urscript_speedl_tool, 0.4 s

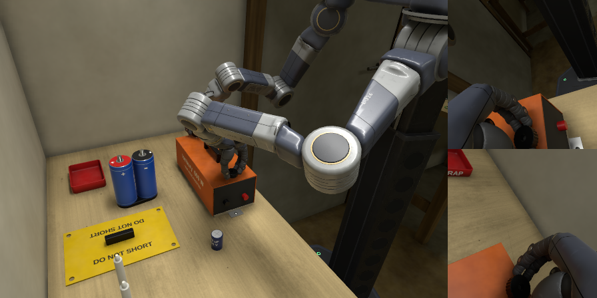R -81 483 915, 0 100 0, -84 0 54, 27, tips 15 25 124, 24 67 125, 6 67 126, -10 40 66, -21 39 59. L 35 482 685, 0 100 0, -69 0 -73, 26, tips 15 -26 125, 24 -67 125, 6 -68 126, -10 -40 66, -22 -40 59. Base. Camera 611, 1 51 86, 100 -3 0

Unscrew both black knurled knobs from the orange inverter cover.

speedl(in_tool([0.000, 0.001, 0.000, -0.01, -0.02, -0.59]), a=5) # right
rq_move(243) # right
set_thumb([0.014, 0.108, -0.059]) # right
set_index([-0.008, -0.062, -0.024]) # right
set_middle([-0.003, -0.060, -0.030]) # right
set_ring([0.000, 0.000, -0.012]) # right
set_little([0.001, 0.004, -0.012]) # right
speedl(in_tool([0.001, 0.000, 0.003, 0.00, 0.00, -0.59]), a=5) # left
rq_move(234) # left
set_thumb([0.004, -0.045, -0.017]) # left
set_index([-0.004, 0.024, -0.006]) # left
set_middle([0.000, 0.026, -0.009]) # left
set_ring([0.000, 0.000, -0.011]) # left
set_little([0.003, 0.000, -0.009]) # left
set_base([0.000, 0.000, 0.000])
